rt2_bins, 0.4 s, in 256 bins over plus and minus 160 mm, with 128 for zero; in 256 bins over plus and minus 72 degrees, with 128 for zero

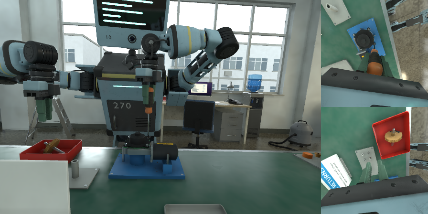R 434 -253 187, 1 0 -100, -100 2 -1, 19. L 362 96 247, 0 0 -100, -82 57 0, 29. Base. Camera 995 108 318, -99 6 -15, 5 100 4

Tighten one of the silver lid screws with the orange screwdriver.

0 128 128 128 128 128 128 211 128 130 129 127 128 46 254 128 128 128
